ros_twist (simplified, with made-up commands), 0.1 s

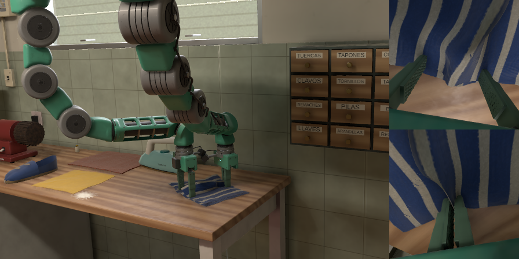R 533 -62 -3, 0 0 -100, 45 89 0, 5. L 395 18 14, 1 0 -100, -45 -89 0, 88. Base. Camera -844 -1056 579, 76 62 -20, 63 -78 -5

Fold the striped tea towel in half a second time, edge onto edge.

right_twist: {linear: {x: 0.000, y: 0.000, z: 0.000}, angular: {x: 0.00, y: 0.00, z: 0.00}}
right_gripper: {position: 0.000}
left_twist: {linear: {x: -0.006, y: -0.017, z: 0.015}, angular: {x: 0.00, y: 0.00, z: 0.00}}
left_gripper: {position: 0.104}
cmd_vel: {linear: {x: 0.000, y: 0.000}, angular: {z: 0.00}}
